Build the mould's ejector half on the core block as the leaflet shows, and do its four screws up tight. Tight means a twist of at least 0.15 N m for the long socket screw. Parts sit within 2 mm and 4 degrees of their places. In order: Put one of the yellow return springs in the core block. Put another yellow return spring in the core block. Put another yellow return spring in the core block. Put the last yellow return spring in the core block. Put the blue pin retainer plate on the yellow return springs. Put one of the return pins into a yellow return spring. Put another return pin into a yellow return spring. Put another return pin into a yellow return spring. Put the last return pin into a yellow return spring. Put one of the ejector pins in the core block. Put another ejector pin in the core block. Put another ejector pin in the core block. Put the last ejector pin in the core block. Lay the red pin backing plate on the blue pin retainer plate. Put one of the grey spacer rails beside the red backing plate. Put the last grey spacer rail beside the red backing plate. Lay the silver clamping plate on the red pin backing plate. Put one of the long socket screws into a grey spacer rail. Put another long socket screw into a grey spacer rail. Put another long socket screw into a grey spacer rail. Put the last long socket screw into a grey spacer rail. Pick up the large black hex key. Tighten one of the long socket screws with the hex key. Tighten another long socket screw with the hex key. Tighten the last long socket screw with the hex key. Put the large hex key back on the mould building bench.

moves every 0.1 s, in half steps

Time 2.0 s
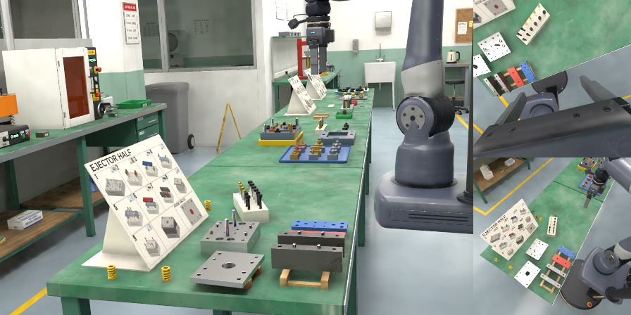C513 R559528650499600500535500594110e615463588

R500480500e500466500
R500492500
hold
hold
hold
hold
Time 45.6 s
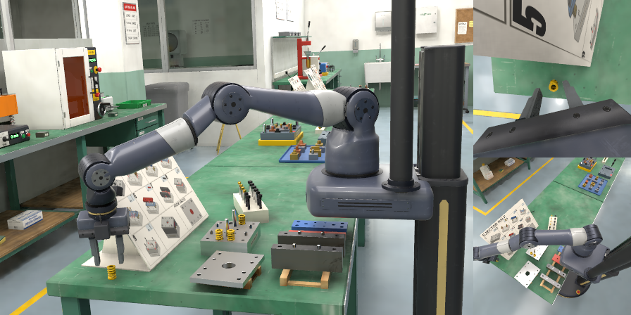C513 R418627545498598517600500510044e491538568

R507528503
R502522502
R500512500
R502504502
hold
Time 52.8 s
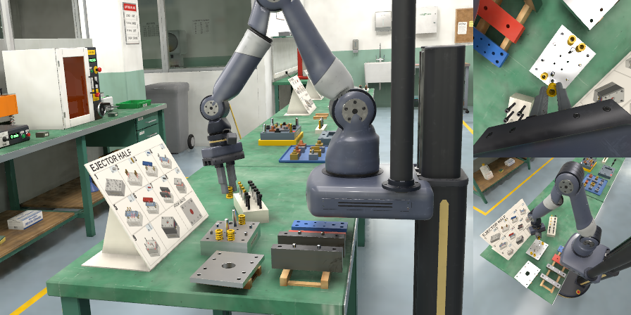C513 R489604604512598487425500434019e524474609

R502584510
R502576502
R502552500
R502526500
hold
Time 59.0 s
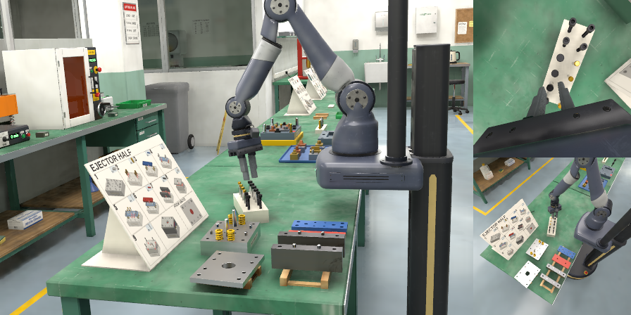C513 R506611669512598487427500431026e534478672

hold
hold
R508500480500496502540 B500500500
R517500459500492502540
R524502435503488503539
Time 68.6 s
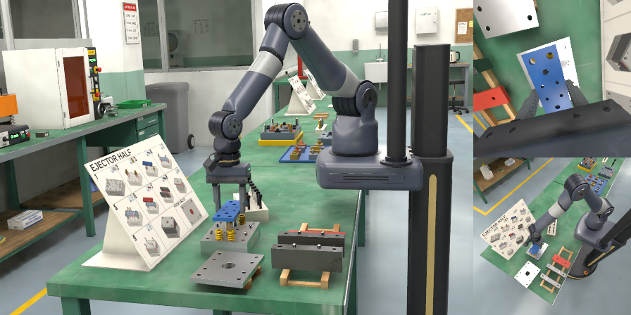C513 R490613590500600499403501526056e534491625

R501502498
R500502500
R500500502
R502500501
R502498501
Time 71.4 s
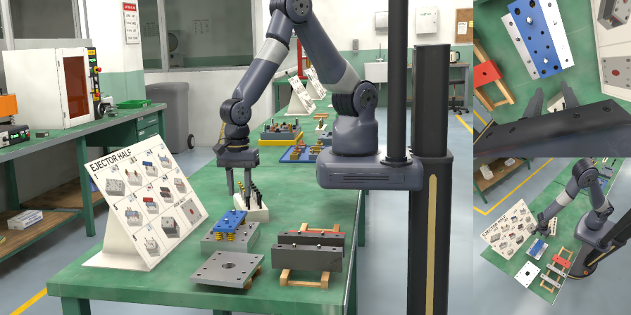C513 R497608611500600499405500532037e539481637

R532498601502506500500
R532498601502508500500
R534498601500508500500
R533498599500508500500
R533500597502506500500
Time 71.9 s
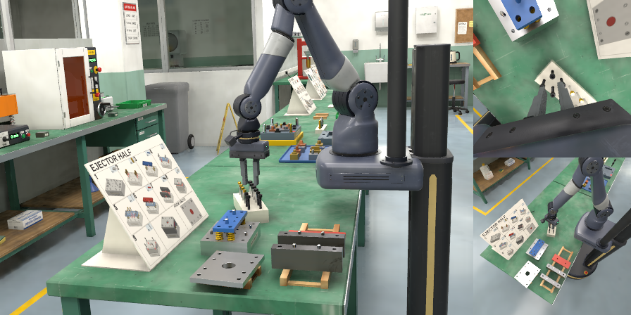C513 R505608638500600499408500539024e541474651

R530504592502506500500
R521516563500506500500
R512528532500504500500
R505520513502502500500
hold
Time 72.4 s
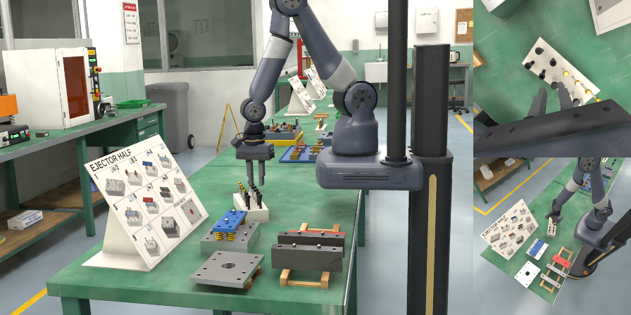C513 R509612652500600499410500543024e539475658

R500500502
hold
hold
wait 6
R499510504
R498520509
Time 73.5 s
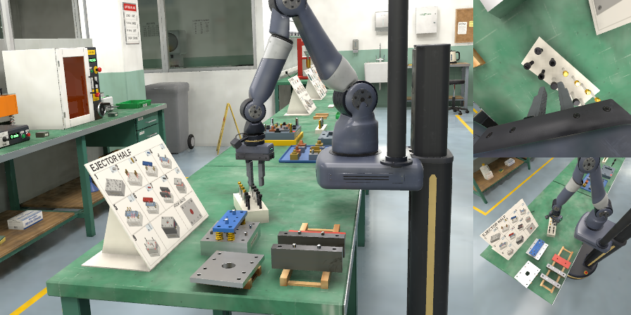C513 R509613653500600500410500543024e538476658

R500522508
R501520504
hold
hold
hold
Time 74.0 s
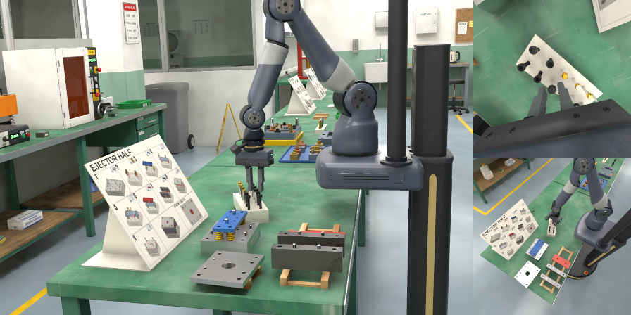C513 R509617654500600500410500543024e534478658

R502500501500500500476
hold
hold
hold
hold
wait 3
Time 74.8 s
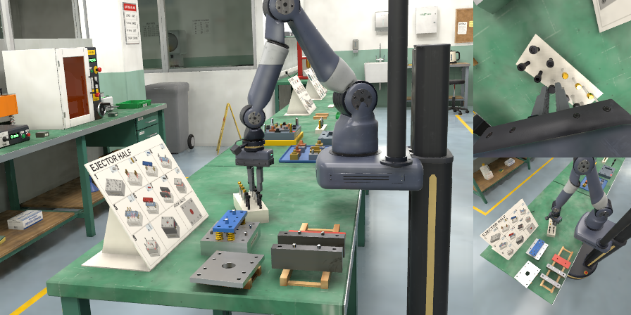C513 R509617654500600500410500543015e534478658

R500476500
R500452500
R502426501
R500410498
R493412481
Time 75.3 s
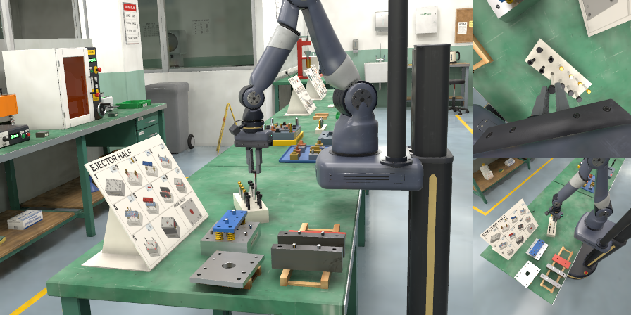C513 R509600653500600500410500543015e548469660

R486428458
R476456432
R469482411
R467496403
R467496405
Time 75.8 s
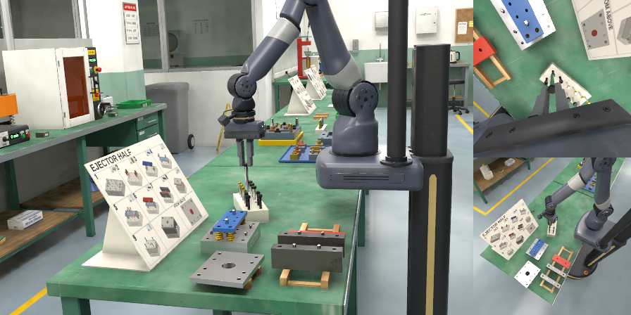C513 R502592634501600500410500543015e552468653

R467496405
R467496403
R467496405
R467496405
R467494405
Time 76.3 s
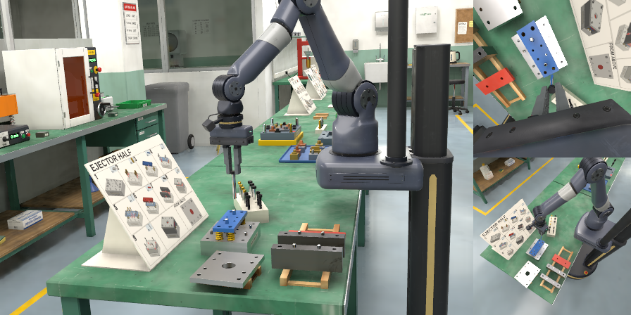C513 R492591604501600500410501543015e545475640

R467494405
R467494405499498502500
R468498407
R472510414
R477524427
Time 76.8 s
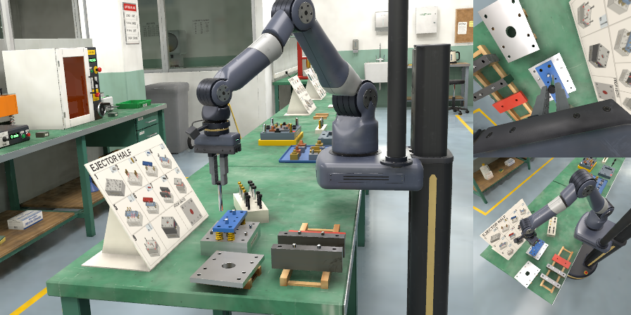C513 R484592579500600500409500542015e539486626

R486536458
R497536488
R501522504
hold
hold
hold
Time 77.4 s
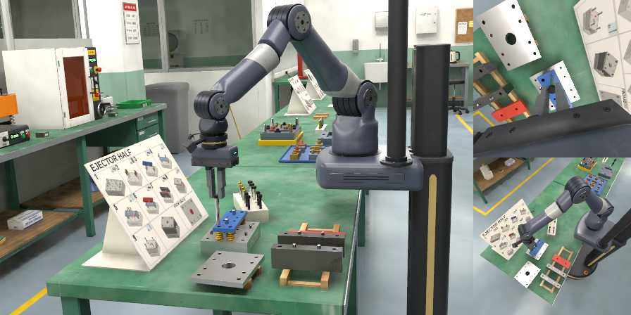C513 R483598575500600500409500542015e536492622

R502498501
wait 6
R502500501
R503504503
R503506503
R501504504
R500504502
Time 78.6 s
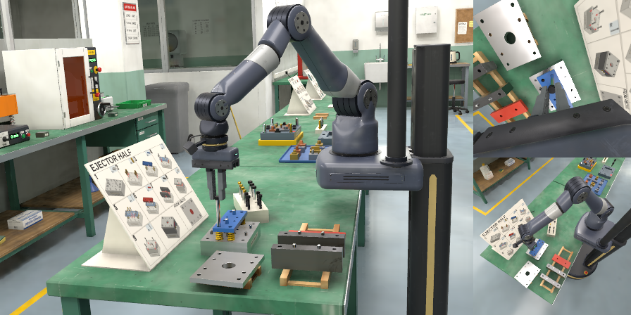C513 R483599576500600500409500542015e535493622

R502504501
hold
hold
hold
R500516502
R500534502
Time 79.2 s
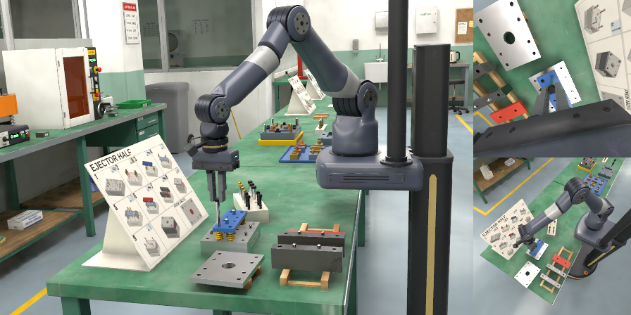C513 R483600576500600499409500542015e535494621

R502548501
R502552501
R502550501
R502542501
R503528503
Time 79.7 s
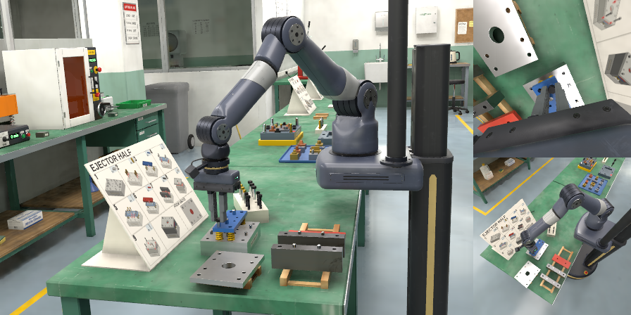C513 R483615576500600499409500542015e531501618

R503514503
R502506501
hold
hold
hold
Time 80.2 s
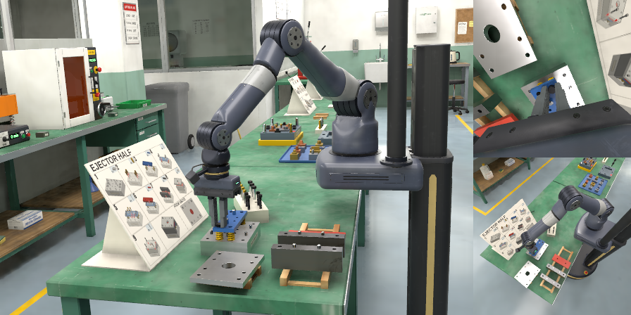C513 R483617576500600500409500542015e530502617

R502498501500500500514
R502498501500500500507
hold
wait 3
R500476502
R502456508500500500505
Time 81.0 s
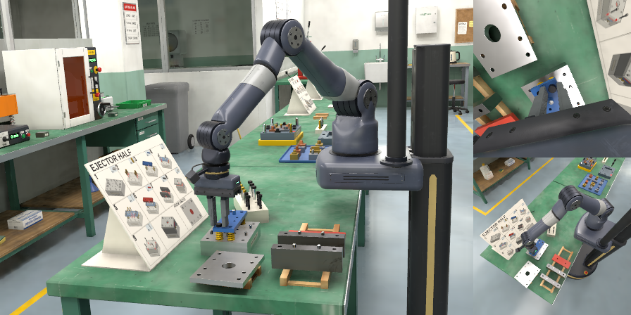C513 R483616576500600500409500542022e531501618

R513452536
R522464569
R527480590500500500497
R529494598
R531498597
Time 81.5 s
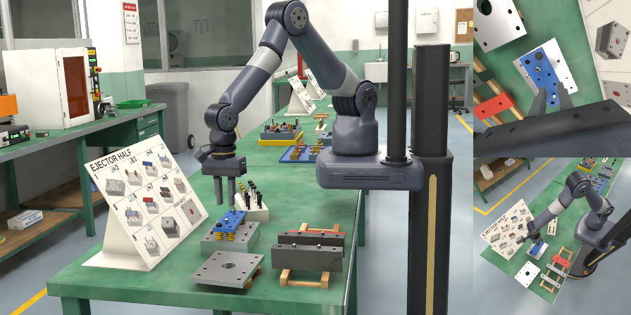C513 R488608594500600499409500542024e535488628

R531498599
R531500599
R531500599
R531498599
R530498600
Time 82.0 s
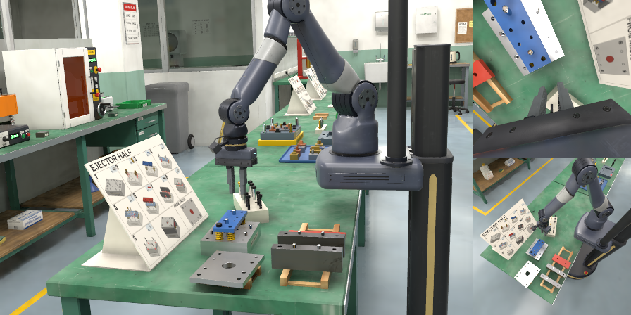C513 R496608621500600499409500542024e538479642

R529500598
R530500600
R532500601
R531500599500500498500
R530502594
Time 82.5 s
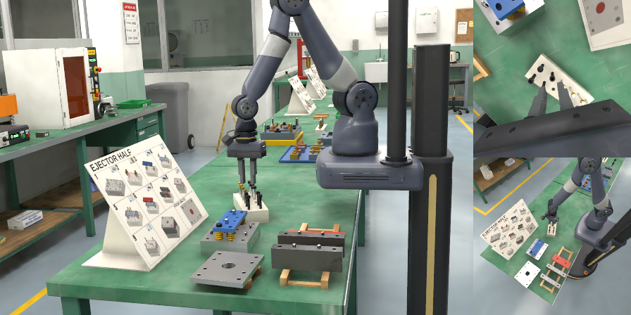C513 R504609648500600499409500542024e540474657

R526506586
R518518561
R510528533
R505520513
hold
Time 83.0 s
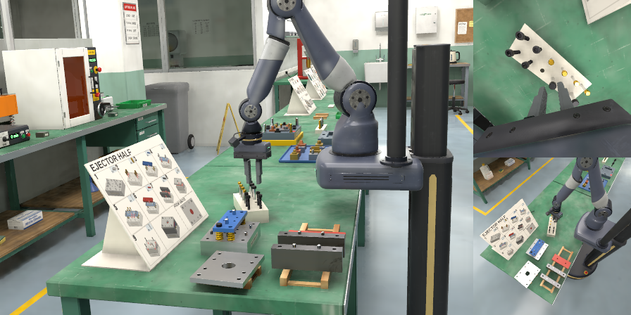C513 R508613662501600499409501542024e537476665

hold
R500500500
hold
hold
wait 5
R502508501
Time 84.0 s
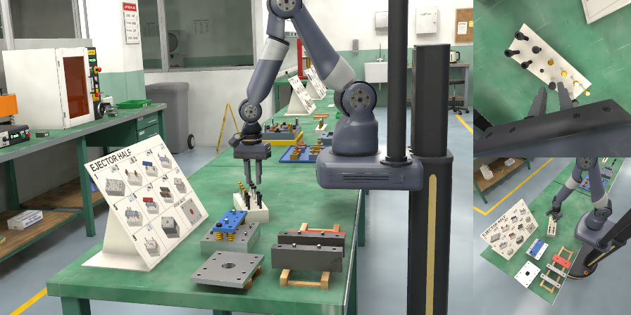C513 R508613662500600499409501542024e537476664

R502516501
R502516501
R500512502
R500508502
hold
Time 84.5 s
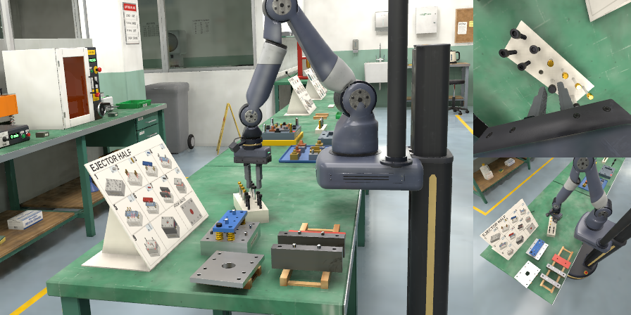C513 R508617662500600499409501542024e533479664

hold
R502498501500500500476
hold
hold
hold
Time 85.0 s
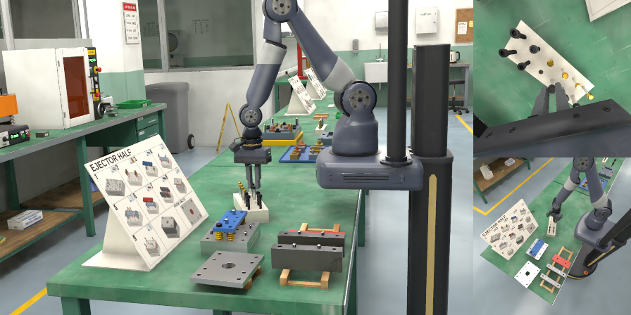C513 R508617662500600500409501542015e533479664

hold
hold
R500478500
R500452500
R502426501
R500412498500498502500
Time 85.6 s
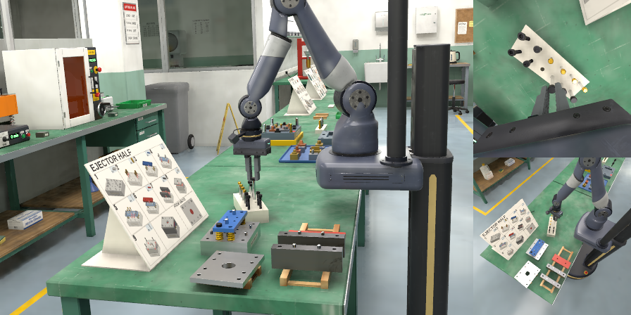C513 R508610662501600499409501542015e542472665

R493412481500496500500
R488426458500496500500
R480454431500496500500
R473480410500496500500
R469494404500496498500
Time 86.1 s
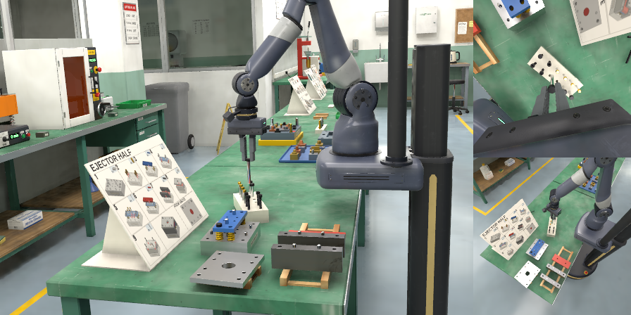C513 R503592648500600500408500539015e554467659

R469494403498494500500
R471494402
R471494402498496500500
R469494404500496500500
R470496406500496500500
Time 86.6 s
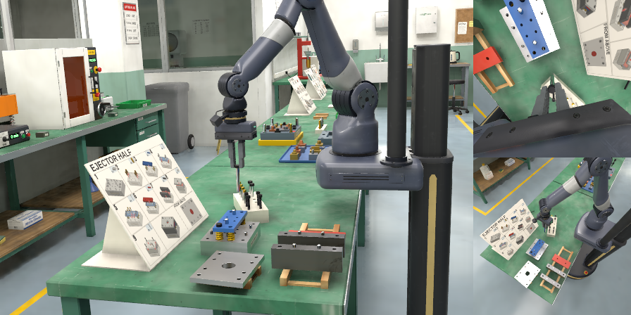C513 R495590621500600500406500535015e548472647

R473510412498494500500
R479524427
R488534460498498500500
R497536488
R500524502
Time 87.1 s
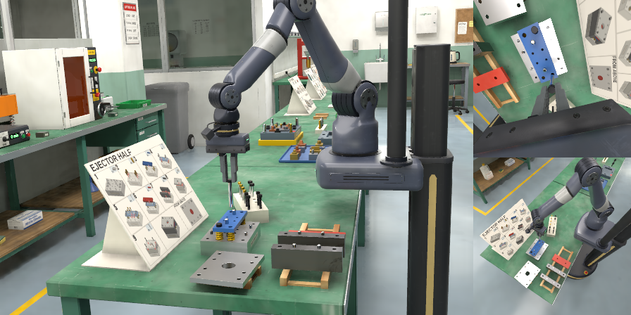C513 R490596605500600500405500532015e541479637

hold
hold
hold
hold
R502498501
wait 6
R501502504
R501504504
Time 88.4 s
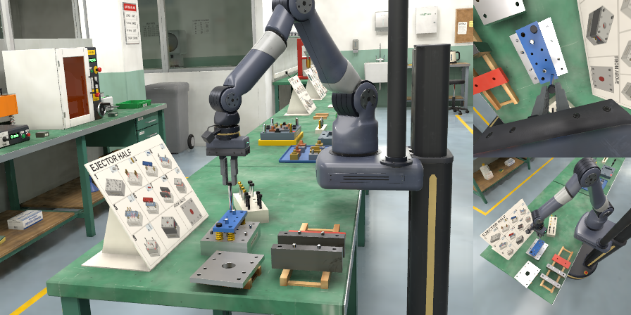C513 R490598605500600500405500532015e540480637

R501506504
R500506502
R500504502
R502504501
R502502501
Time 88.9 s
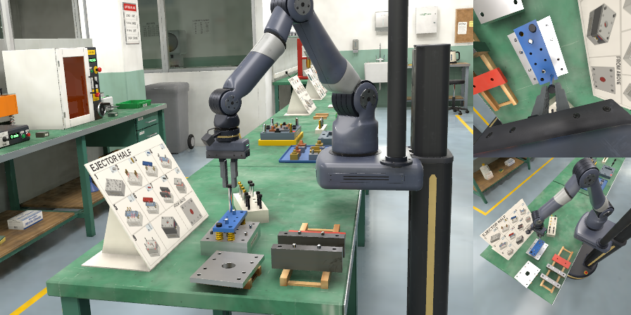C513 R490600605500600500405500532015e539480637

hold
hold
R502516501
R502534501
R500548502
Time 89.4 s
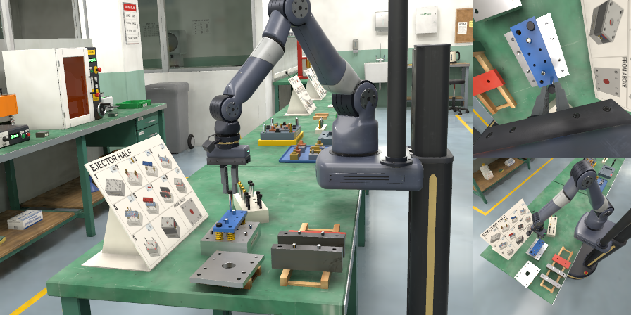C513 R490605605500600500405500532015e537482635

R500550502
R502548501
R502542501
R502530501
R502516501
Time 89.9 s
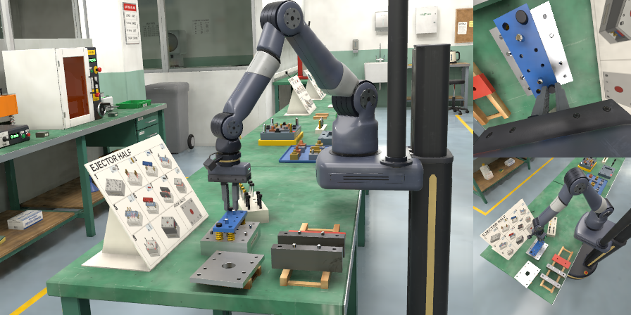C513 R490616605500600500405500532015e532489632

R502506501
hold
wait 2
R502498501500500500514
R502498501500500500507
hold
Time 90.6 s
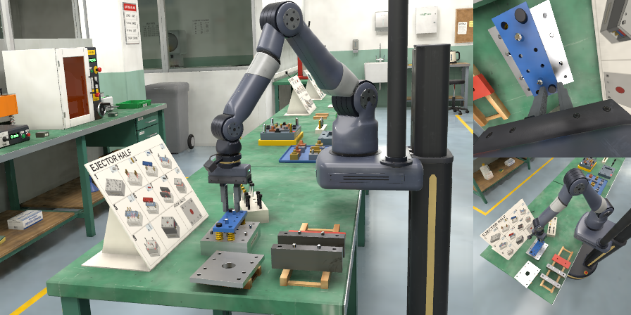C513 R490617605500600500405500532022e531490632

hold
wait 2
R500476502
R502456508500500500505
R511454537500504500500
R518466570500510500500
